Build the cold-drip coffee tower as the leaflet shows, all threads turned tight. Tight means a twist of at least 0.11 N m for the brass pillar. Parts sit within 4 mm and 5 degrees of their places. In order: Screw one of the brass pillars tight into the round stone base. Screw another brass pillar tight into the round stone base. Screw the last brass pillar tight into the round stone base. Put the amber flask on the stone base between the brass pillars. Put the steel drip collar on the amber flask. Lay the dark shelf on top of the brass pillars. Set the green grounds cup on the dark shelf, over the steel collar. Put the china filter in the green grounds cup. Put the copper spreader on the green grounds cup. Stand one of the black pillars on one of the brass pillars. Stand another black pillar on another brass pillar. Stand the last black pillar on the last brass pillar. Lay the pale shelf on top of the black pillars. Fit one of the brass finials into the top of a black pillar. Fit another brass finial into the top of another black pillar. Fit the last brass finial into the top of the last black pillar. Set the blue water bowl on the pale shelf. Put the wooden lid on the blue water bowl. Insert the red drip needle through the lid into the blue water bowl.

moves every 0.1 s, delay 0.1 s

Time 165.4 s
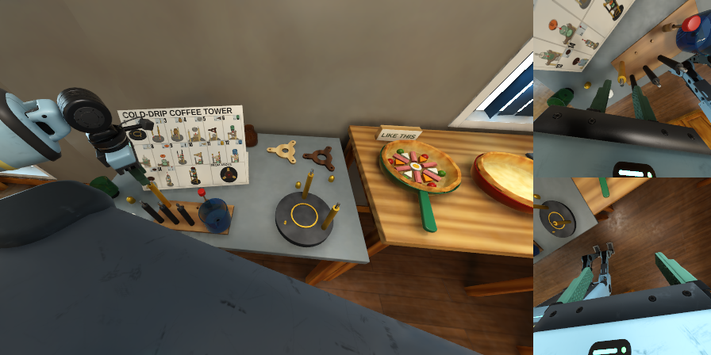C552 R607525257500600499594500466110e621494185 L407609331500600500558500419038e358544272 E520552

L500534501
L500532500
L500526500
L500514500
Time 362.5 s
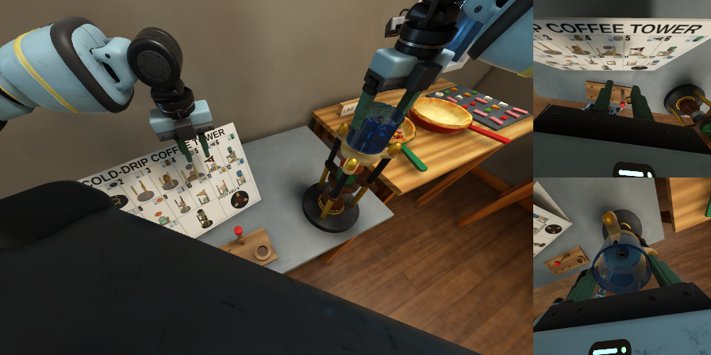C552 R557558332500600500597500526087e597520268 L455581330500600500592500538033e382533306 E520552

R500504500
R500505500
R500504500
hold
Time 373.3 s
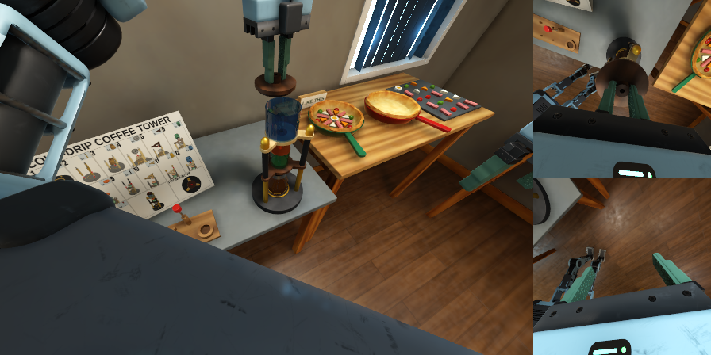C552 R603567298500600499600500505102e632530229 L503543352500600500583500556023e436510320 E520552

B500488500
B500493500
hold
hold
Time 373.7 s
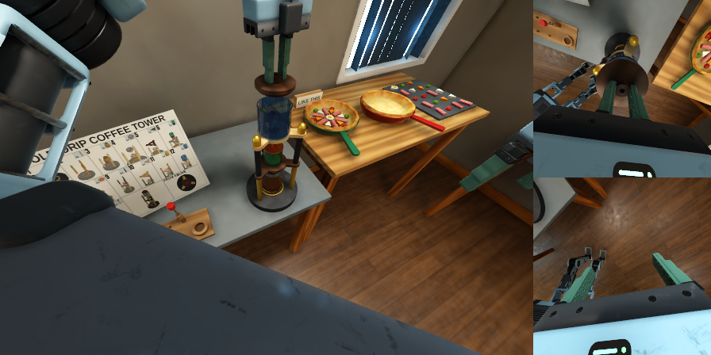C552 R603567298500600499600500505102e632530229 L503543352500600500583500556023e436510320 E520552

hold
hold
hold
L502507499
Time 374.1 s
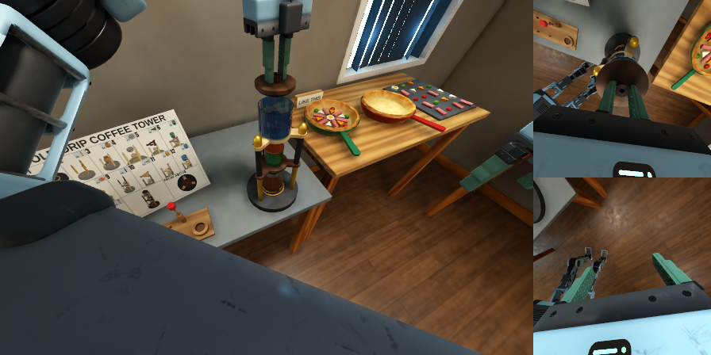C552 R603567298500600499600500505102e632530229 L503543352501600500583499556023e436510320 E520552

L502514499
L501514500
L501508500
L501505500
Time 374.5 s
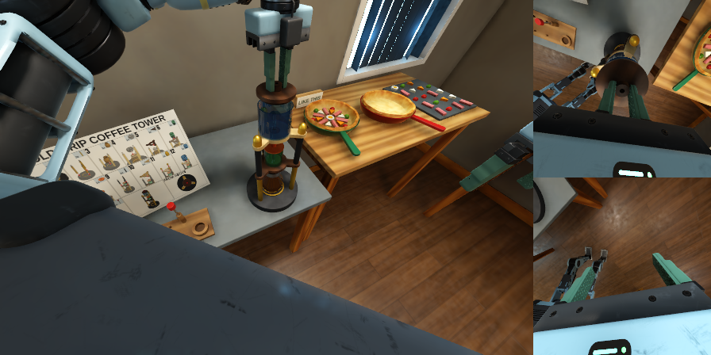C552 R603567298500600499600500505102e632530228 L504548352501600500583500556023e436513320 E520552

L500505499
L500505500
L500505500
L500503500
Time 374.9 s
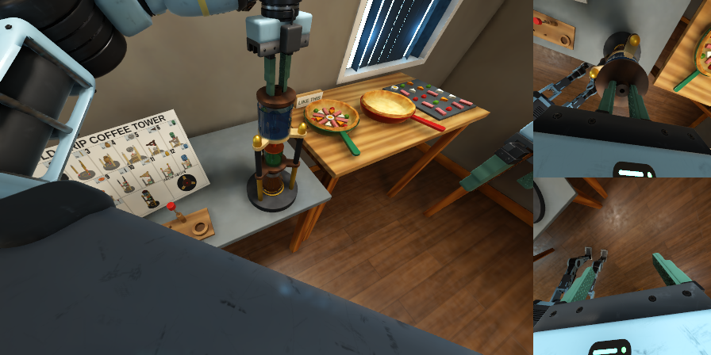C552 R603567298500600499600500505102e632530229 L504550351501600500583500556023e435514321 E520552

hold
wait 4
L499500500
hold
hold
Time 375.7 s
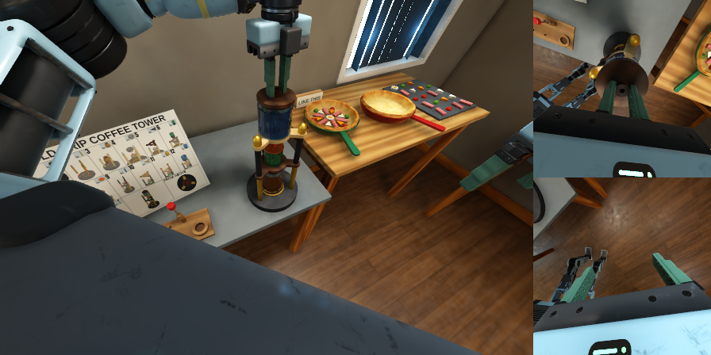C552 R603567298500600499600500505102e632530229 L503550351501600500583500556023e435514321 E520552

hold
L500501500
L500502500
L500503500
L500504500
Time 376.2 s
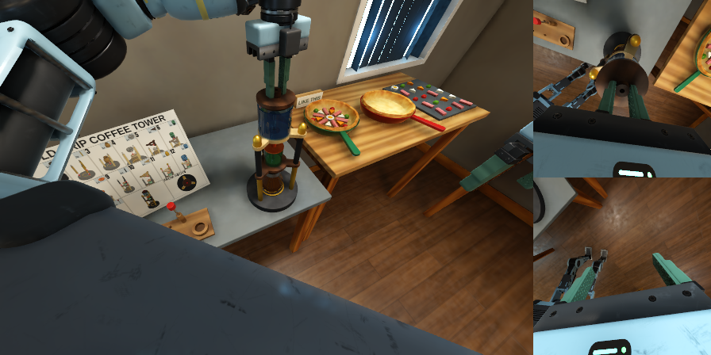C552 R603567298500600499600500505102e632530229 L503551352501600500583499556023e435514321 E520552

L500505500
L500505500
L500505500
L500505500
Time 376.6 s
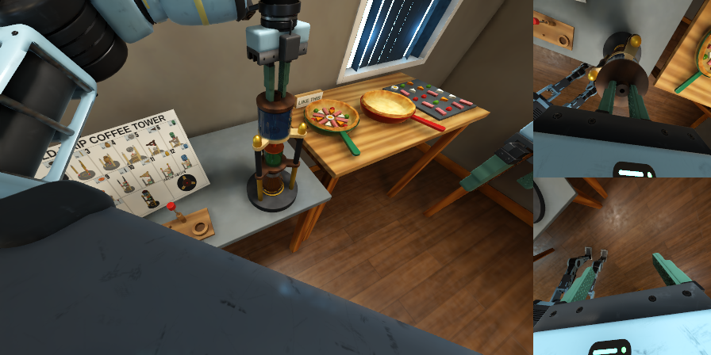C552 R603567298500600499600500505102e632530229 L503553352501600500583500556023e434515322 E520552

L500504500
hold
hold
L500500500500500500513
hold
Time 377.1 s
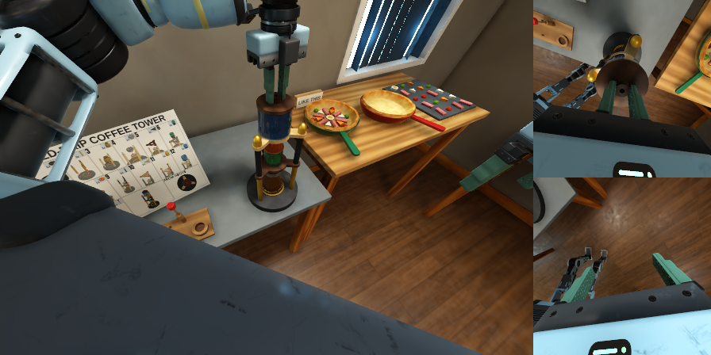C552 R603567298500600499600500505102e632530229 L503554352500600500583500556023e434516322 E520552

hold
hold
L500500500
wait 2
L500486500
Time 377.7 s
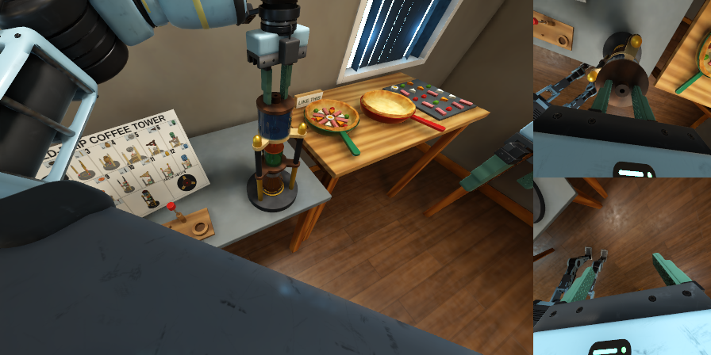C552 R603567298500600499600500505102e632530229 L503554352500600500583500556036e434516322 E520552

L496474498
L480475490e481487494
L462487483e459494494
L450503478e445503493
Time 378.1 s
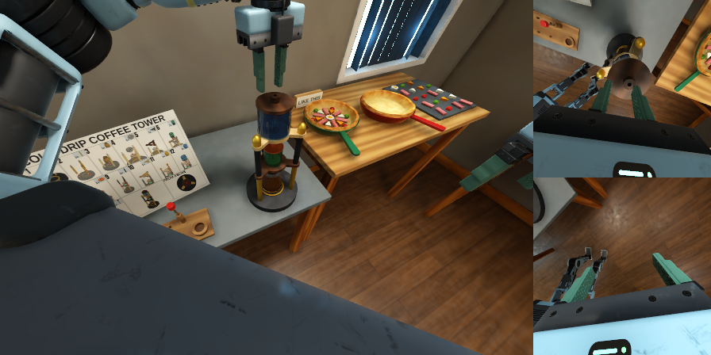C552 R603567298500600499600500505102e632530229 L492545346501600501583499556036e426512320 E520552

L447518477500499500508
L449533478
L454541479
L456543480
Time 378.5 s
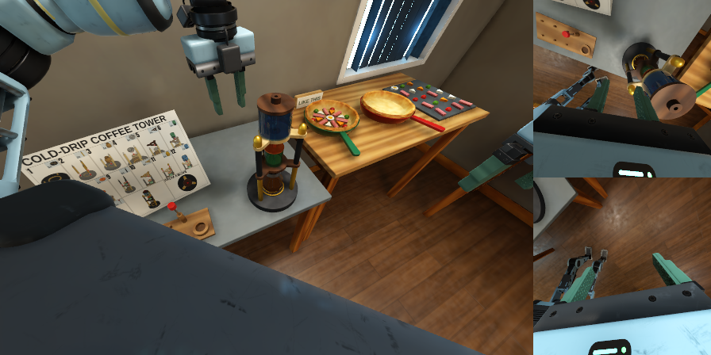C552 R604568298500600499600500505102e632530229 L471560337501600501583499557044e401520315 E520552

L457543480
L456543480
L457542481500499500500
L457543481
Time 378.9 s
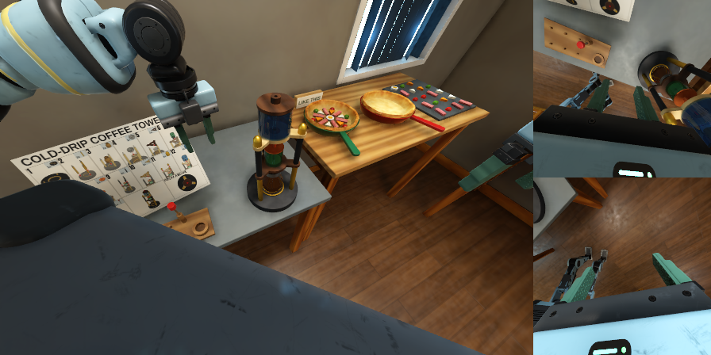C552 R604568298500600499600500505102e632530229 L454577329501600501582499557044e381532305 E520552

L457543480
L457542480
L458542481
L462541483
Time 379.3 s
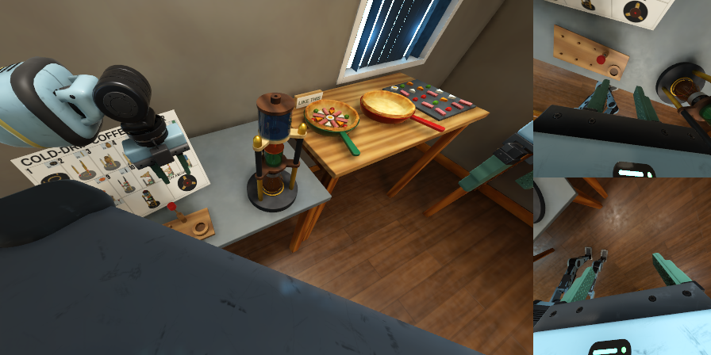C552 R604568298500600499600500505102e632530229 L433598320501600501582499557044e366541287 E520552

L469540486
L481536491
L492529497
L498517500500499500500
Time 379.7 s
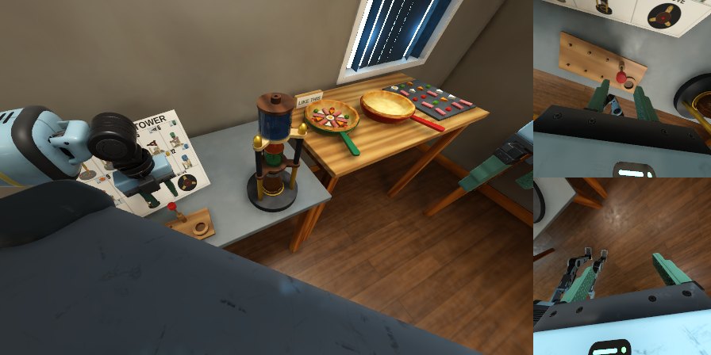C552 R604568298500600499600500505102e632530229 L426612316500600501582499557044e360544278 E520552

hold
hold
hold
L501508500
L501516501
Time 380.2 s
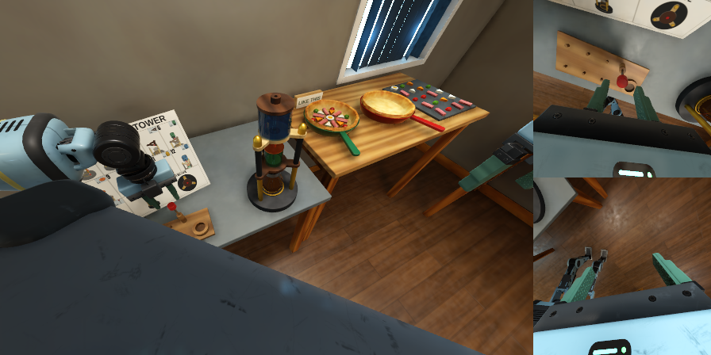C552 R604568298500600499600500505102e632530229 L426613316501600501582499558044e361545278 E520552

L500518501
L499516500
L500510499
hold
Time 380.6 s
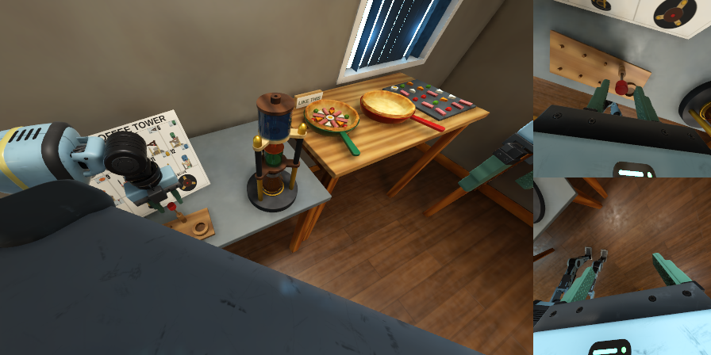C552 R604568298500600499600500505102e632530229 L426621316500600501582499558044e361545279 E520552

hold
L500500500499500500475
hold
hold
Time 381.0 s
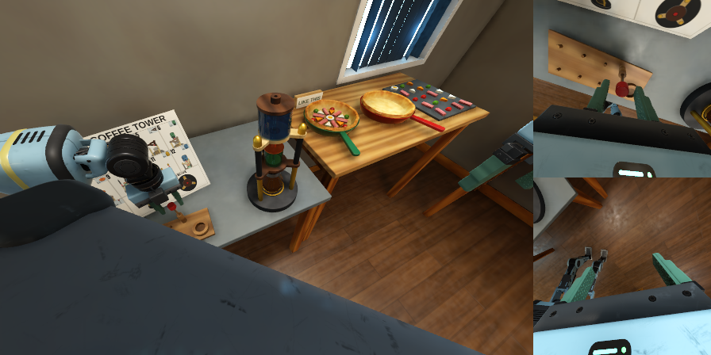C552 R603568298500600499600500505102e632530229 L426621316500600500582500558025e361545280 E520552

hold
hold
hold
L500488500501500500496
L500476500
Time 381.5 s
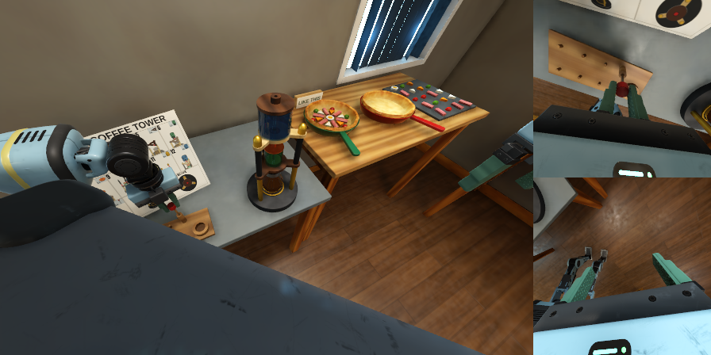C552 R603568298500600499600500505102e632530229 L426621316500600500582500558021e361545279 E520552

L500470500
L500468500499500501505
L502468501
L506468503
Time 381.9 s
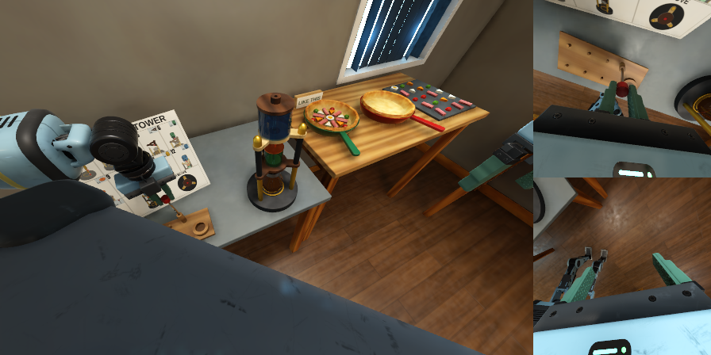C552 R604568298500600499600500505102e632530229 L427605317500600500582500558021e360544278 E520552

L513468506
L519468509
L527464513
L534458516
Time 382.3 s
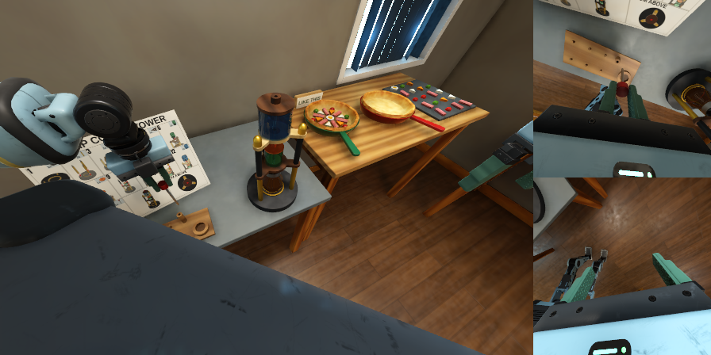C552 R604568298500600499600500505102e632530229 L433593320500600500582500558021e366541287 E520552

L538455517e530482540
L538455517e534476537
L537455517
L537455517
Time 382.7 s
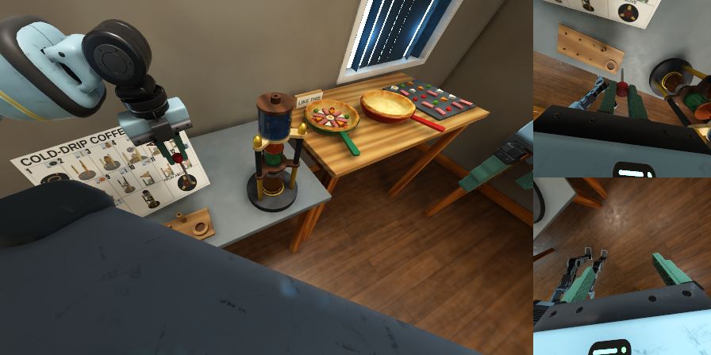C552 R604568298500600499600500505102e632530229 L451570328500600500582500558021e380532304 E520552

L538456517
L538455517499500499500e541473522
Re500498499 L538455516e540465514
L538455516e540458507
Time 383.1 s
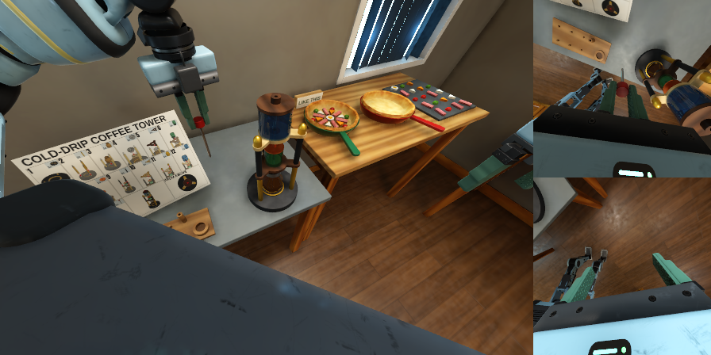C552 R604568298500600499600500505102e632530229 L466553335501600498582500558021e398520314 E520552

L537456517e543456502
L537453517e545459499
L538456518e550469500
L538460518500500500500e553471496
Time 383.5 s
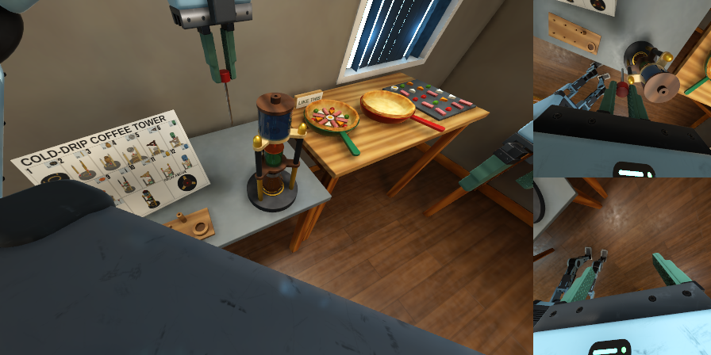C552 R604568298500600499600500505102e632529229 L484530343501600498582500558021e418503314 E520552

L540466518e556475493
L540471518
L534486516
L522504511
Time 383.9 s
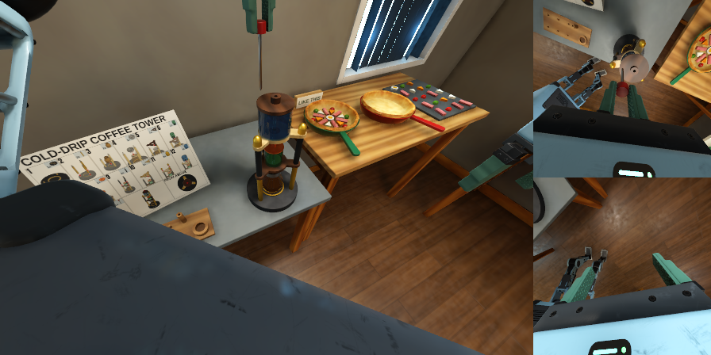C552 R603568298500600499600500505102e632529229 L499518349501600498582501558021e443495311 E520552

L510513507
L502510503
L500507501
L500506500
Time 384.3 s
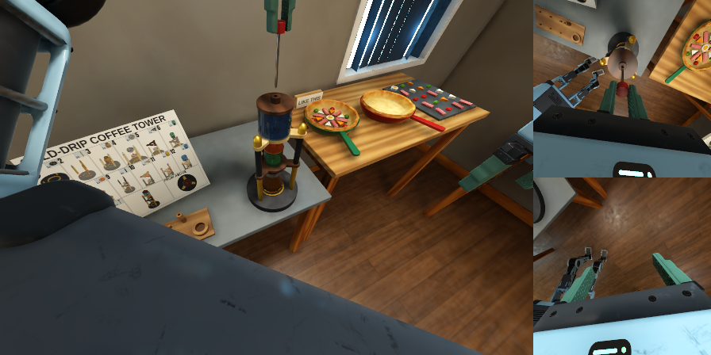C552 R603568298500600499600500505102e632529229 L504523352501600498582500558021e445498313 E520552

L500505500
hold
hold
hold
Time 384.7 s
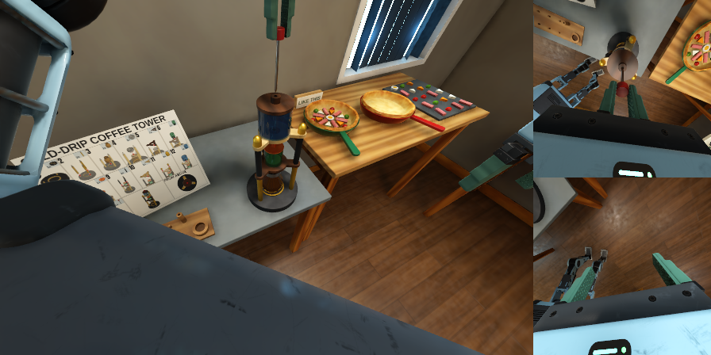C552 R603568298500600499600500505102e632529229 L503524352501600498582500558021e444498313 E520552

L501502499
L502503499
L501504500
L500504500
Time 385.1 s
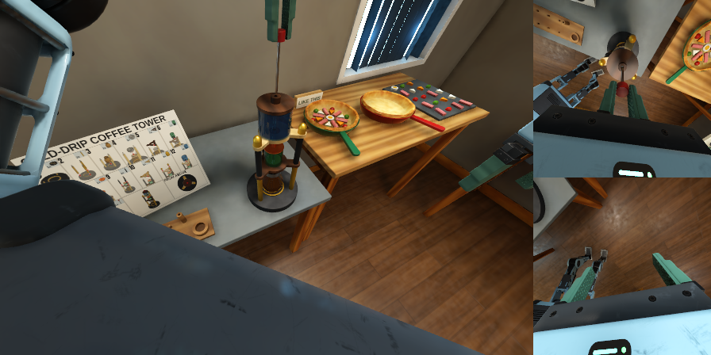C552 R603568298500600499600500505102e632529229 L504525352501600498582500558021e444499313 E520552

L500505500
L500506500
hold
hold
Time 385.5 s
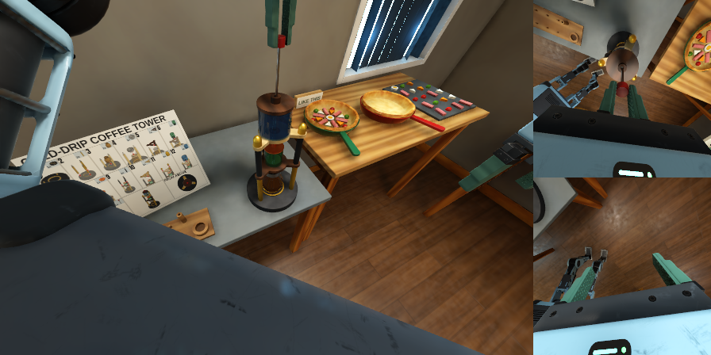C552 R603568298500600499600500505102e632529229 L504527352501600498582500558021e443499314 E520552

hold
L499507500500500499500
L499516500
L499523500499500499500e489508505
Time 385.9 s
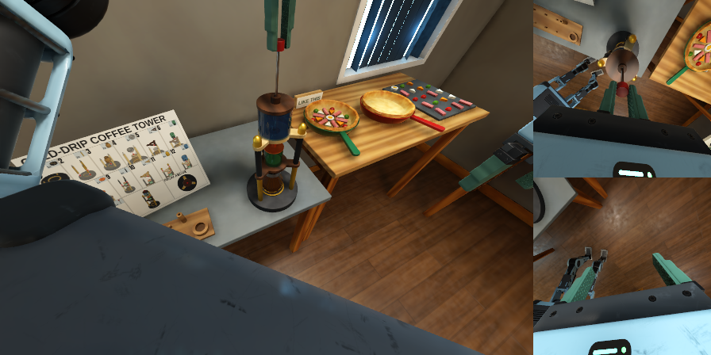C552 R603568298500600499600500505102e632529229 L504532352502600498582500558021e441501315 E520552

L499526500e489508505
L500528500e490510505
L500528500
L500528500
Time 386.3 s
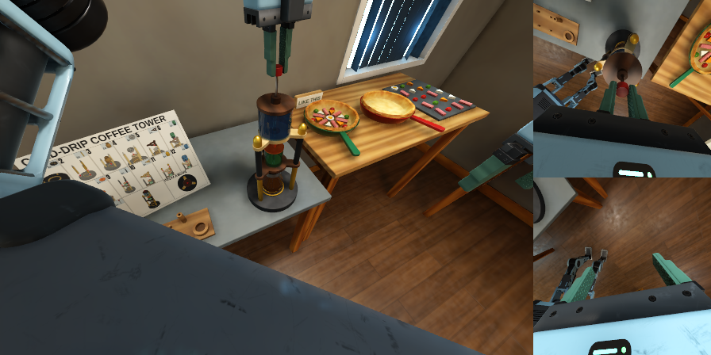C552 R603568298500600499600500505102e632529229 L504543352502600498582500558021e436505317 E520552

L500523501
L500518500
L500512499
L500505500
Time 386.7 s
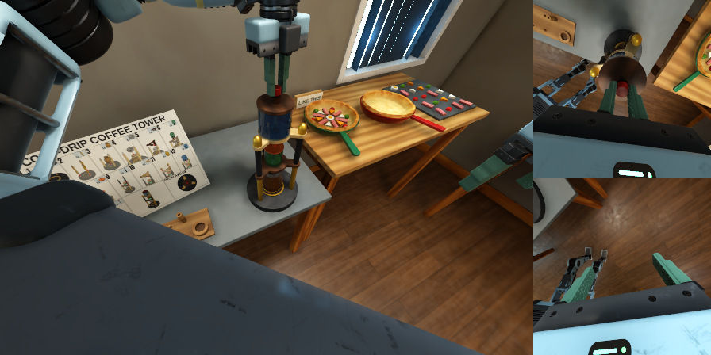C552 R603567298500600499600500505102e632529228 L504551352502600498582500558021e434509319 E520552

L500502500500500500512
hold
hold
hold
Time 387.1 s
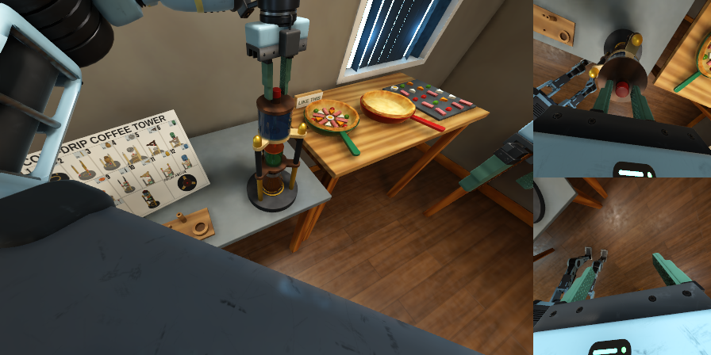C552 R603568298500600499600500505102e632529229 L504551352502600498582500558033e434509319 E520552

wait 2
L500487500
L497476501
L486474503
L472480506e481491495
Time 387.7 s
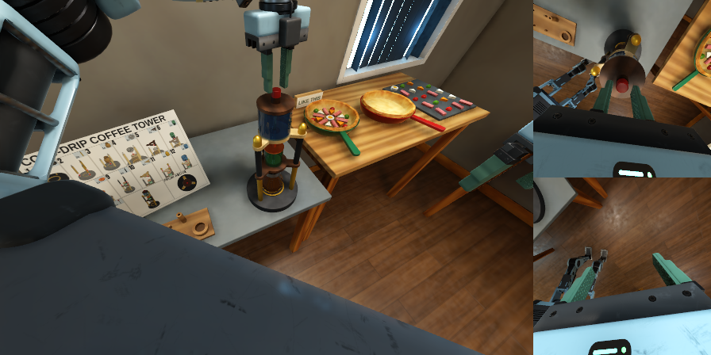C552 R603568298500600499600500505102e632529229 L501543352502600498582500558033e434506318 E520552

L457488510e468495495
L447495512500500500540e459502495
L445501512500500500540e458507495
L449499511500500500540e462506493
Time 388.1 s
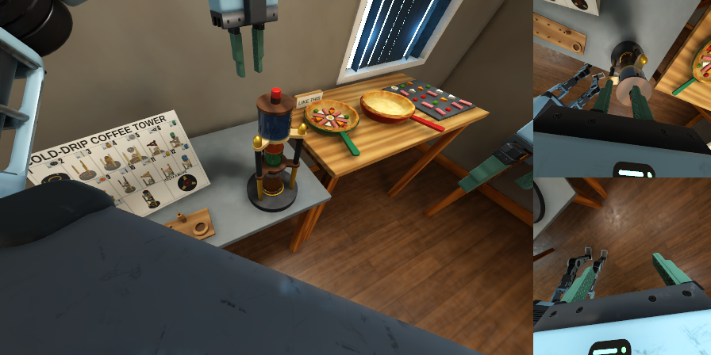C552 R603568298500600499600500505102e632529229 L483540356502600498581499558044e418506316 E520552

L459500509500500500540
L472501507500500501540
L486501504500500501530
L496500501
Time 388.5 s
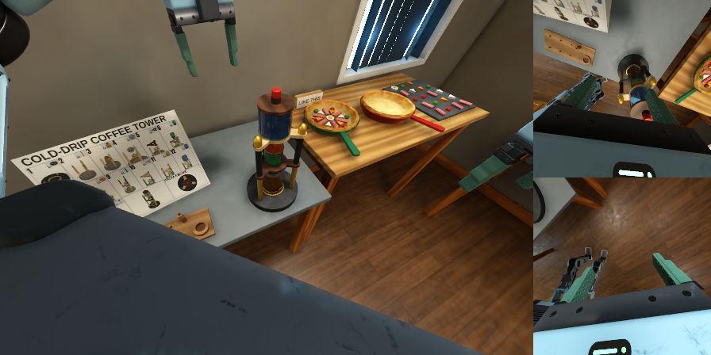C552 R604568298500600499600500505102e632529229 L467541360502600498582499558102e409509314 E520552

hold
hold
L500500500
hold
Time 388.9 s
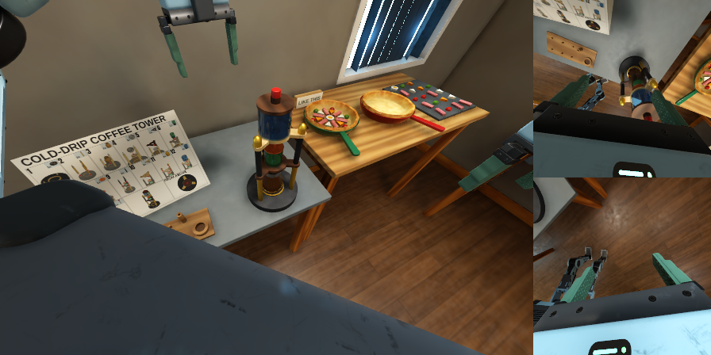C552 R604568298500600499600500505102e632529229 L466541360502600498582499558110e409509314 E520552

hold
hold
hold
hold
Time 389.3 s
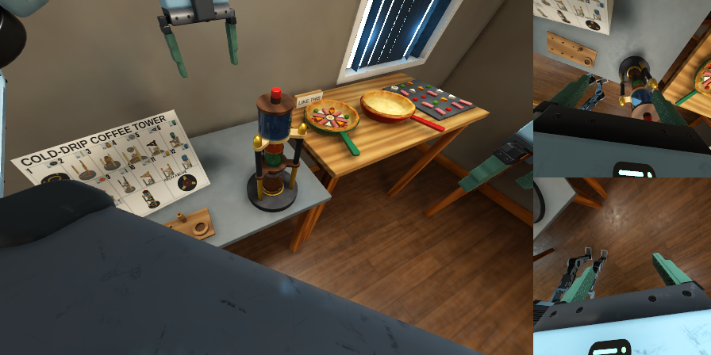C552 R604568298500600499600500505102e632529229 L466541360502600498582500558110e409509314 E520552

hold
hold
hold
hold
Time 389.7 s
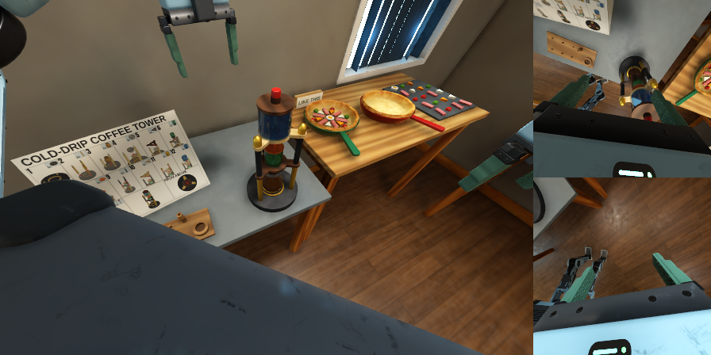C552 R604568298500600499600500505102e632529229 L466541360502600498582500558110e409509314 E520552

done
